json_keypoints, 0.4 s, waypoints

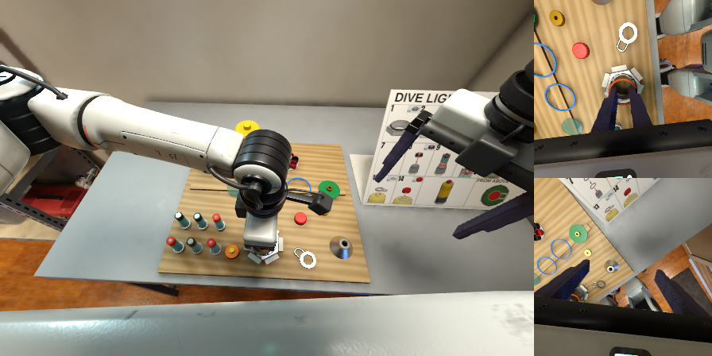R 301 -265 1021, 0 0 -100, -78 -63 0, 128. L 299 -2 876, 0 1 -100, -99 13 0, 22. Base. Head -2 55. Camera 142 -3 1325, 57 -2 -82, -4 -100 0
{"right": {"points": [300.3, -265.1, 1141.1, 358.4, -218.5, 1021.3, 243.4, -311.7, 1020.8]}, "left": {"points": [299.2, -2.8, 995.5, 278.6, 0.7, 875.5, 320.2, -5.0, 875.6]}, "base": [0.0, 0.0, 0.000], "head": [-0.035, 0.959]}

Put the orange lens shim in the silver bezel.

{"right": {"points": [300.3, -265.1, 1141.0, 358.4, -218.5, 1021.3, 243.4, -311.6, 1020.8]}, "left": {"points": [298.1, -3.4, 972.9, 275.4, -0.2, 852.9, 321.0, -6.4, 853.0]}, "head": [-0.033, 0.958]}
